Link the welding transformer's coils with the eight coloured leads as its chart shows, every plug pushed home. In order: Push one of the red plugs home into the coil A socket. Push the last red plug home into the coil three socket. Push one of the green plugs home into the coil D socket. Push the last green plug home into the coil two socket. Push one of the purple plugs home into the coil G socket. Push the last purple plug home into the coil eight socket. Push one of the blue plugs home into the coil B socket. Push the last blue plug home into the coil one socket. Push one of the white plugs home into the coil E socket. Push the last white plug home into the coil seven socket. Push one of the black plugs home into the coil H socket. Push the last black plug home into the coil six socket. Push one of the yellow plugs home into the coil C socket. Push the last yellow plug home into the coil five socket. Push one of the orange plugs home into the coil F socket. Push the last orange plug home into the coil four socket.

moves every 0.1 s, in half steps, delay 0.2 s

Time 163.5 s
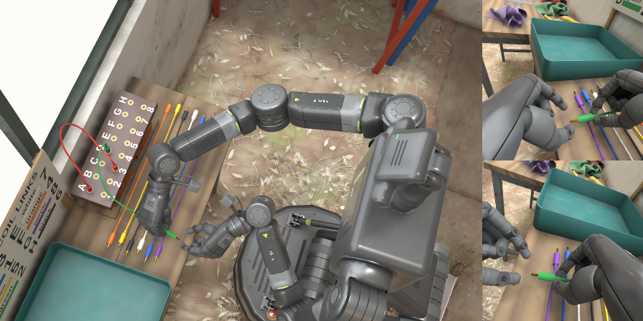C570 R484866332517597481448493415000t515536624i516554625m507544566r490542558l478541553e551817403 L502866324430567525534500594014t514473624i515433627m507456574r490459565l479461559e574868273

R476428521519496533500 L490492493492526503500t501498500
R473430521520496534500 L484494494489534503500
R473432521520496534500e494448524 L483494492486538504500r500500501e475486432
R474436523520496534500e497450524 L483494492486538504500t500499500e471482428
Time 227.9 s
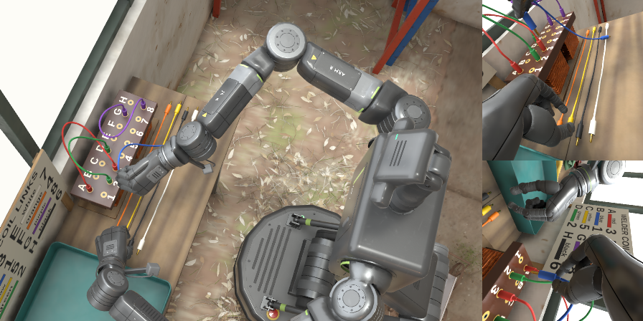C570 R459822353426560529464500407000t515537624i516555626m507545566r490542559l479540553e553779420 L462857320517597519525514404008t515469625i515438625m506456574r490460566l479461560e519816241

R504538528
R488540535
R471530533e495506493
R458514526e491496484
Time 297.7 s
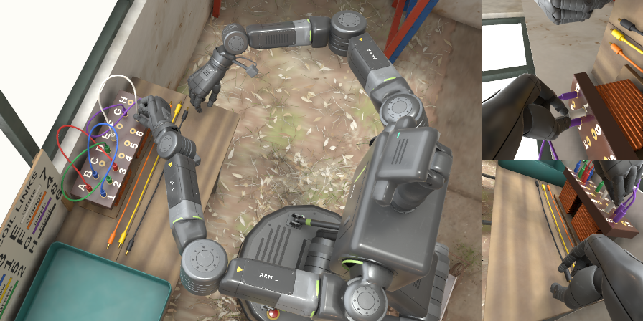C570 R510865421501597475421486441009t515530624i516565626m506544574r490541566l479539559e603814455 L465840402425562524470501405000t514459624i516443626m507455563r490458556l478458551e508790293

hold
hold
R496498496503510500500i500499500 L500506494t504480492i504522491r500499499
R491500492505520497500t500501500r500500499 L501496496t503486495i503516494m500500502r500500501l500501501
R485500489508532497500t500506499i500494498m500500497r500500498l500500498e503482508 L501494496t502499499i501504498m500501504r500501504l501503503
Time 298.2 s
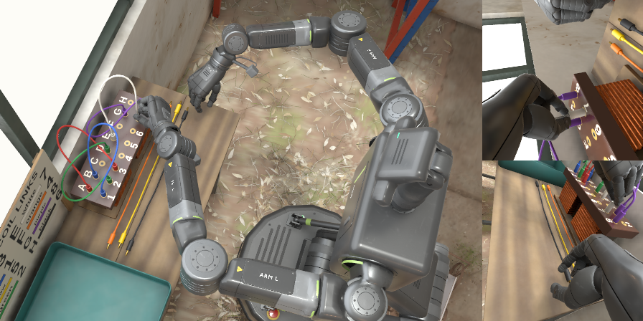C570 R510865421501597475420486442009t515530624i516565625m506544574r490541566l479539559e603814455 L465840402426562524470501405000t514459624i516443626m507455563r490458556l478458551e508790293

R482500487510538495500t500499500i500501500m499500500r500499500l500500501e499478507 L504492496t501504500i500500499m499501509r500500506l501502507
R484500485510540495500t500502500i500498500m500499500r500499500l501500500 L519482490t501510500i499493499m499501505r500501505
R483500482510542495500t501505499i501495499m500500498r500500498l500500498 L539466484t500507501i499498500m500500503l500500504
R483502482510542495500t501509498i501491497m500500497r500500497l501500497 L558450471501496499500t500506500i499496500m500500502r500500502
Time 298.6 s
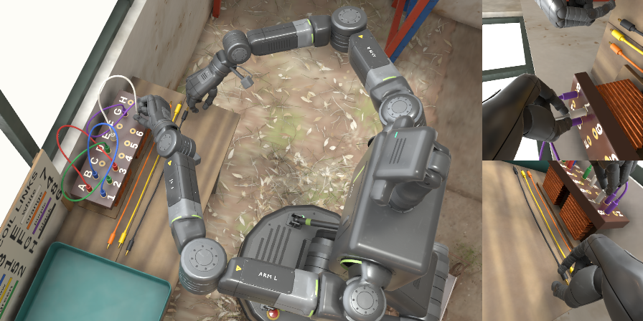C570 R506866420499598481408492462006t515532624i516563625m506544574r490540566l479539559e603810456 L466839401426563523470500405000t515463624i516441625m506457570r490458562l479461557e507789292

R482502484511542497500t500498501i500502501m500500501r500500501l500500501 L564448461503490494500t500502500r500500502l500500502
R481502485511542497500i499507502m500500502l500500502 L544466451506480487500i500499500m500500502r500500502
R481502485510542495500t499494502m500500502 L517490442509472481500m500500502r500500502e495508458
R481502485510542495500m500500501l500500501 L498506439510466480500m500500502r500501501
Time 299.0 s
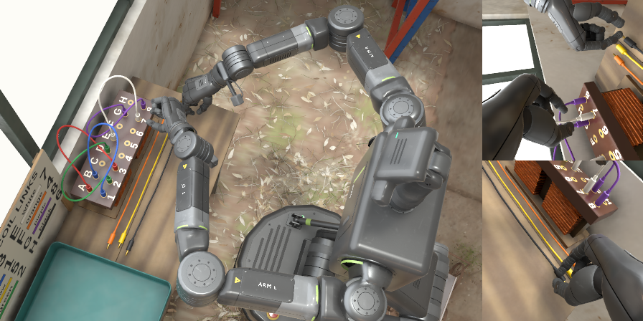C570 R502867417498599489401496489003t516534624i516561625m506543573r490540565l479539559e600810455 L477831394427565520476503403007t515469624i515438625m506457572r490459564l478461560e506787284

R479502487511542497500 L492510440510466480500r500501501
R481502485511540497500 L492512440510466480500
R482502487510538495500 L491512438509466478500
R485502489508532497500 L494514438510464477500
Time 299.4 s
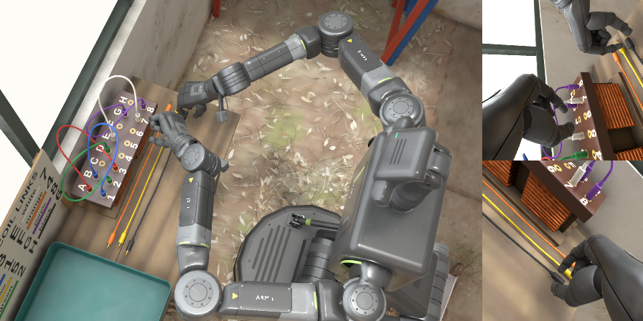C570 R498868415498600496401499517007t515532625i516564626m506543574r490540566l479539560e593813451 L476833382433574509500512401007t515469624i515438625m506457574r490460566l478461560e505791276

R490500491505524497500 L492514440510464480500
R495498493504512498500 L492516440510466480500
L491516438510466480500e504512463
L491520438510466480500
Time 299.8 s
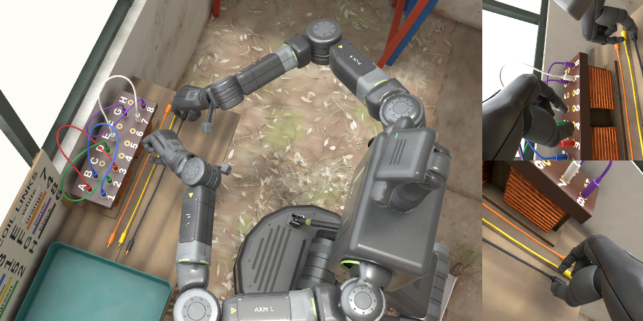C570 R496868414500600500406500533007t515532625i516564626m506543574r490540566l479539560e587815448 L475836370444583500525517405007t515469624i515438625m506457574r490460566l478461560e506796268

L491520438510466480500
L492522440509466478500
L491524438509466478500
L491528438510466480500
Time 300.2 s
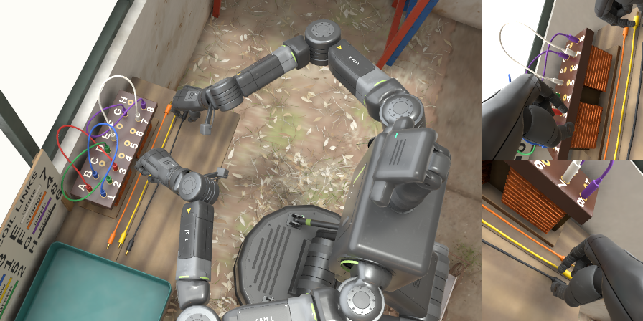C570 R496868414500600500406500533007t515532625i516564626m506543574r490540566l479539560e587816448 L473841358457590495549518415007t515469624i515438625m506457574r490460566l478461560e507798261

L491530438510466480500
L491530438510466480500e512514463
L491532438510466480500e514510464
L491534438510466480500
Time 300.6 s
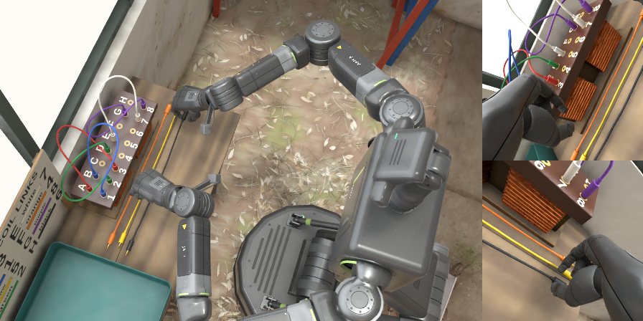C570 R496868414500600500406500533007t515532625i516564626m506543574r490540566l479539560e587815448 L472847346472596493570515430007t515469624i515438625m506457574r490460566l478461560e510802253

L492534437512466478500
L491534435509466478500
L489534437509466478500
L486542444509468481500
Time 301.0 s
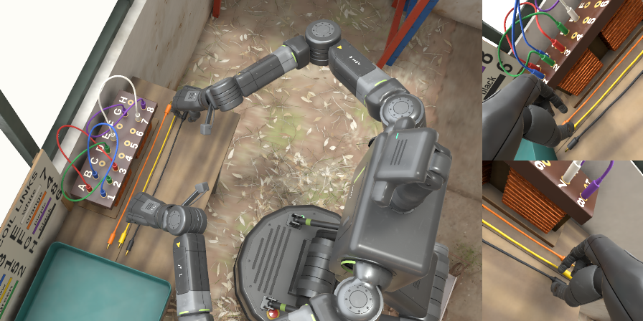C570 R496868414500600500406500533007t515532625i516564626m506543574r490540566l479539560e587815448 L470855332490599496587507451007t515469624i515438625m506457574r490460566l478461560e513805245

L482548451509472484500
L477550474507482490500
L475548491
L485530505
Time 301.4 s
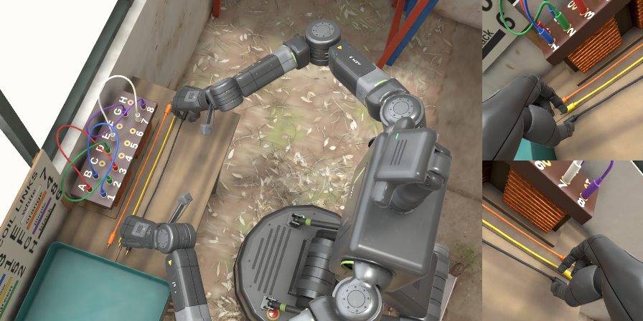C570 R496868413500600500406500533007t515532625i516564626m506543574r490540566l479539560e587815448 L467864325499600500594501466007t515469624i515438625m506457574r490460566l478461560e516809241

L495512503
hold
hold
hold
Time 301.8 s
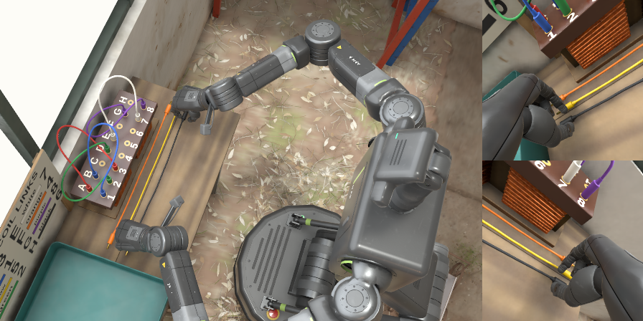C570 R496868414500600500406500533007t515532625i516564626m506543574r490540566l479539560e587815448 L465868325500600500594500467007t515469624i515438625m506457574r490460566l478461560e516811242

hold
hold
R503500503 L501496501
hold
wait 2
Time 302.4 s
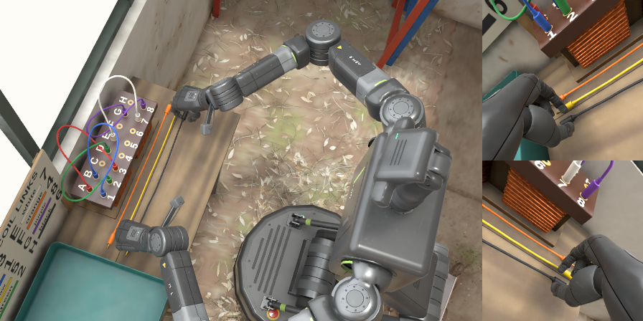C570 R496868414500600500406500533007t515532625i516564626m506543574r490540566l479539560e587815448 L465868326500600500594500467007t515469624i515438625m506457574r490460566l478461560e516811243

R493512502 L495514503e495500509
R486526504 L490528505
R486532504 L489534503
R492526503 L495528503
R499522499e497504495 L499524501500500500500
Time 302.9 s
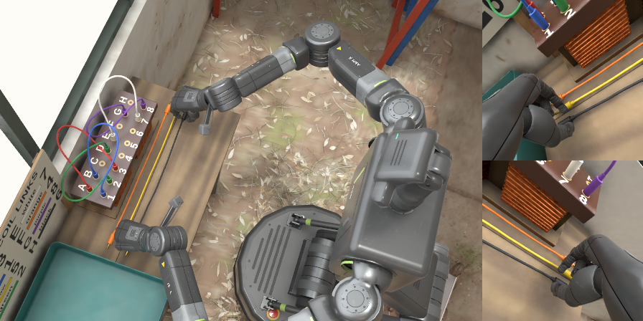C570 R494872414500600500406500533007t515532625i516564626m506543574r490540566l479539560e586817446 L464872326500600500594500467007t515469624i515438625m506457574r490460566l478461560e515812244

R505520497t500503500i500499500 L504520498t500498500i500503500
R524510492t500503499 L522510490
R545504486t500508498i500495499m500500498r500500498l500500499 L544504483t501493498i501507498m500500498r500499498l501500498
R563498481t500501500i500498500m500500501r499500500l501500500 L561498477t500499500i500501500m500499500r500500501l501500500
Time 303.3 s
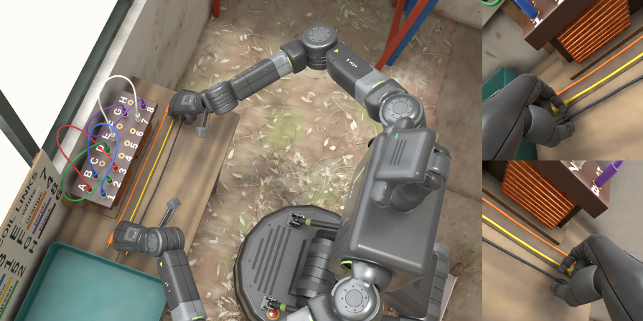C570 R494876414500600500406500533005t515533625i516563626m506543574r490540566l479539560e586818446 L463876326500600500594500467006t515468624i515439626m506457574r490460566l478461560e516814244

R568498478t500502499i500498499m499500500l500500499 L565496475t500497499i501503499m500500499r500500499l500500499
R563498481t501505498i501495498m500500498r500501498l500500498 L558496477t499502501i499498501m500500501r500500501l500500501
R549496485t500495501i500503501m500500501r500500501l500500501 L549498482t500502500i500499500
R531490490i499505501m500500501l500500501 L529490488t500503501i500498501
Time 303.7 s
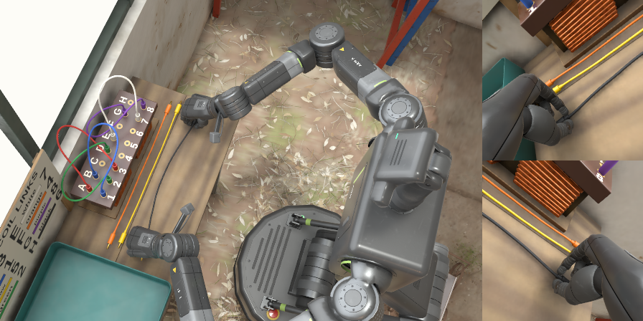C570 R506877411500600500406500533000t515537623i516560625m506543574r490540565l479539559e594819449 L475877322500600500594500467000t516465623i516443625m506456573r490460565l479461559e520814237

R512480495 L512480495i500497500e497486495
R503464500e498480509 L501464499
R501452501t500499500e495474509 L501454499t500501500
R501450499 L501450501
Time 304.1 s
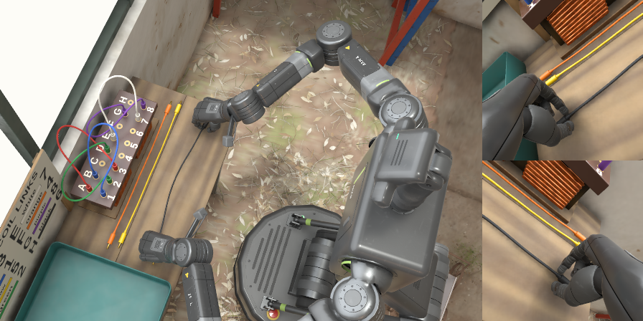C570 R511873409500600500406500533007t515532625i515564625m506544574r490540566l478539560e596818451 L479873320500600500594500467005t515468624i516439625m506456574r490460566l479461560e520812235

R503458497 L501456501
R501474499 L503474500
hold
L501498499i499499500
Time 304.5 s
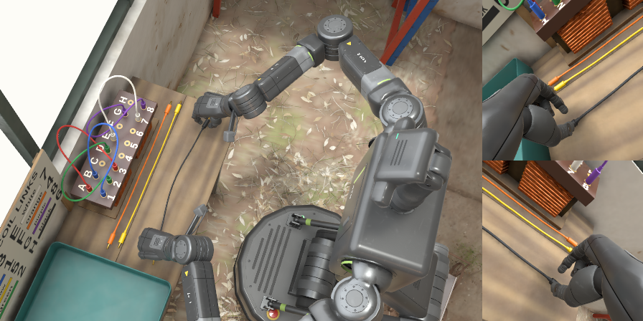C570 R511866409500600500406500533007t515531625i515564625m506544574r490540566l478539560e595814452 L480865320500600500594500467006t515469624i516439625m506456574r490460566l479461560e519809234

hold
hold
R505500507492502503500t500505500i500497501 L510492528504500498500t500497499i500502499l500500499
R507504517483502507500 L520486558507500498500t500493498i501506498m500500498r500500498l500500498
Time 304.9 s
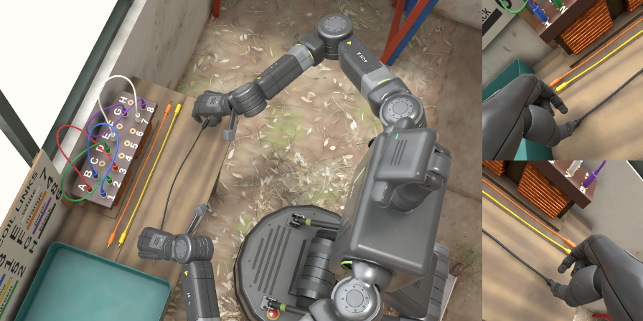C570 R511865409500600500406500533007t515531625i515564625m506544574r490540566l478539560e595814452 L480865320500600500594500467006t515468624i515438625m506456574r490460566l479461560e519809234

R510508528475502510500t500505500i501496500 L530480589510502495500t500498500i500501500m499500500r500501500l500501500
R512510532470502513500t500505500i501494500 L534478603512502495500t500497500i500503500m500500499r500500499l500500499e471514574
R513510533467504513500t500505500i501494500 L536478610514502494500t501496499i501504499m500500497r500500497l501500497e472512579
R513510533465504515500t500505500i501494500 L537480608515502495500t500503501i500497501m500500501r500500501l500500501e476514583
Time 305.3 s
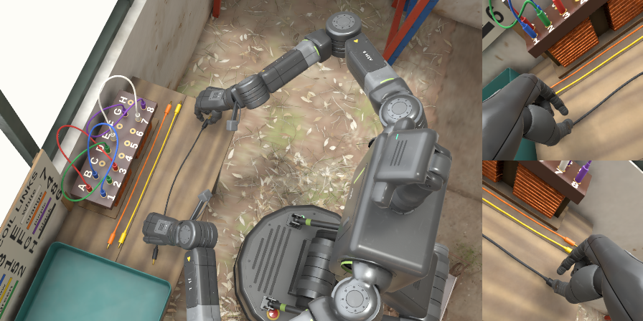C570 R512867413494599485406500534000t515537625i516559626m506544574r490540566l478539560e604814455 L484862335503600507594500466001t515465624i516441625m506456573r490460565l478461559e515812244

R513510533465504515500t500502499i500496499 L537482608515502495500r500500502e483516584
R513510533465502515500t500507498i501491497m500500498r500501498l501500499 L536486607514504496500m500500502r500500502l500500502e488516586
R513510533465502515500t500510497i501489496m500500497r500500497l501500497 L536490610515504495500m500500501e492518590
R512512532467504513500t500506498i501494498m500500497 L536494607515502495500e498520589
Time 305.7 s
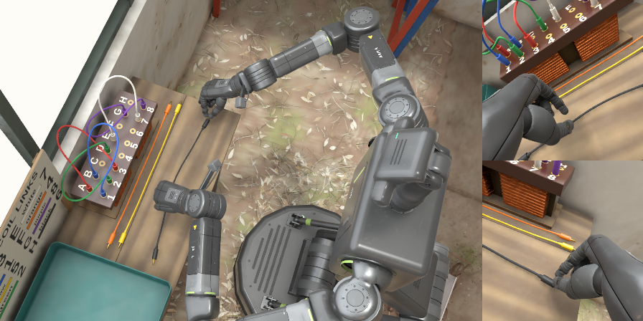C570 R514869419485592463407499536000t515541624i517553626m506544574r490540566l478539559e616812458 L491859358507598516593499464004t515467624i516439625m506456574r490460566l478461560e511814261

R512510529468504512500t501504499i501496499m500500497r500500497l501500497 L536496610515502495500e505520590
R511508526471502512500m500500497r500500497 L537500608515502495500e511518590
R508506521475502510500m500500497r500501498l500501498 L537504608515502495500e515520591
R507506517482502508500 L537508606515502495500e519520590
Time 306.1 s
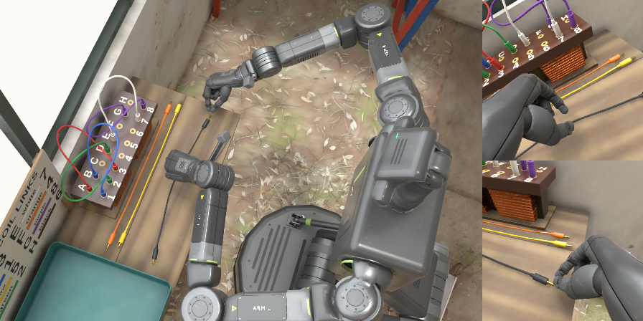C570 R515871424477580444408500538000t515542624i517553626m506544570r490540562l479539556e622809459 L498859380511596525593499463005t515467625i516439625m506456575r490460566l479461559e512818279

R502502507490502505500t500504498r500501499 L535516601514502496500e524520584
R501498501 L530524589511502497500
Rt500503498 L525536562
L516542536
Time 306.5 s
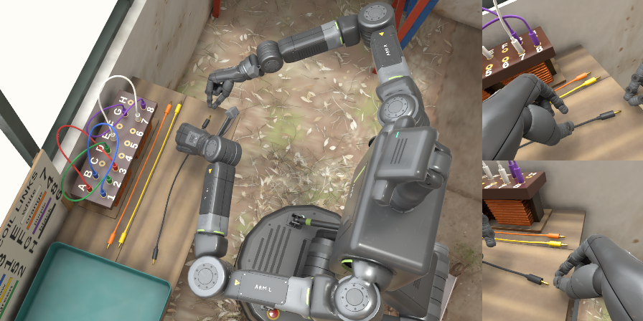C570 R516872427473574438408500539000t515542624i517553626m506544568r490541561l479540555e623809459 L505862401515593533592499461005t515467625i516439625m506456575r490460566l479461559e516822295

L508530512
L501512501501500501500
hold
hold
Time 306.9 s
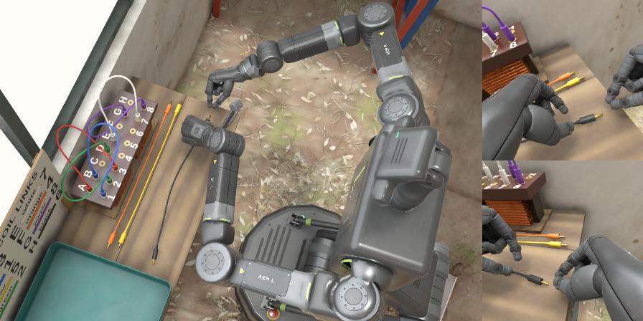C570 R516872427473574438408500539000t515541624i517552626m506544568r490541561l479540555e623809459 L507868406515593534592500461005t515467625i516439625m506456575r490460566l479461559e519825300

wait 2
Ri500497499
R501498496
hold
Ri501497499
R501496496
hold
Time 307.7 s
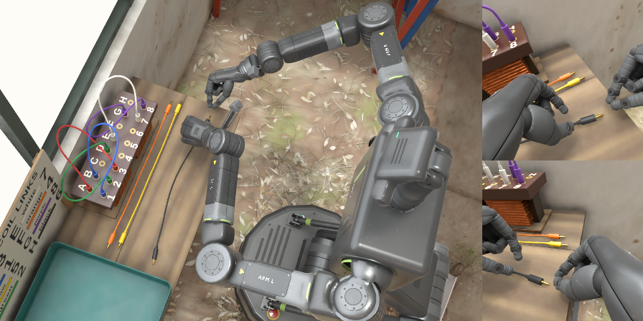C570 R516872427473574438408500539000t515541624i517553626m506544568r490541561l479540555e623809459 L507868406515593534592500461005t515467625i516439625m506456575r490460566l479461559e519825300

hold
R499504483500506500500 L506506505500506500500
R498508469500512500500 L511514515500512500500
R496512462500514500500 L515522519500514500500
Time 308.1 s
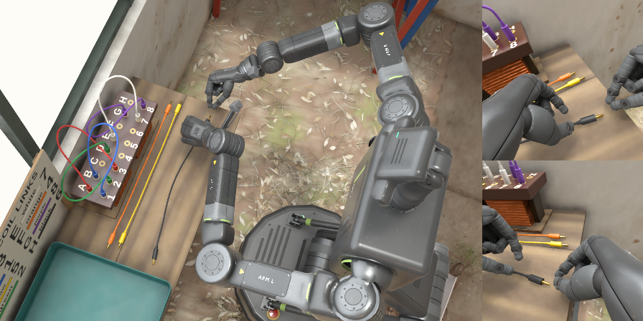C570 R516873425472574439409500542000t515541624i517553626m506544568r490541561l479540555e623809459 L507869407515593534591500459005t515467625i516439625m506456575r490460566l479461559e519825300

R497514473500512500500 L512522513501512501500
R499518483500508500500 L507522507
R501518490 L503520500500504500500
R501514496 L501514499
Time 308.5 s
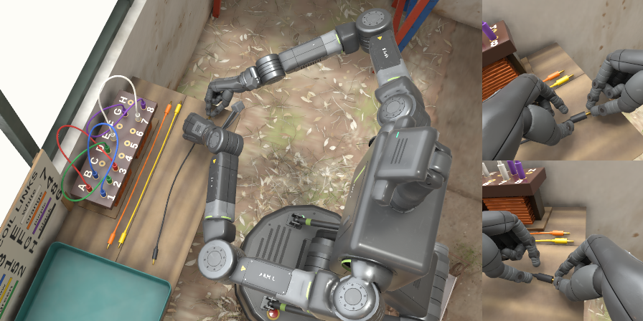C570 R515876420468574441412500547000t515541624i517553626m506544568r490541561l479540555e623815457 L509873409517593533588500453005t515467625i516439625m506456575r490460566l479461559e521827302

Rt501505499i501495498 L501506499
Rt501505499i501495498m500500499r500501499
Rt500506498i500494498m500501498r500501498l500500499 L501498499
Ri500493498 Lt500497500i500502500
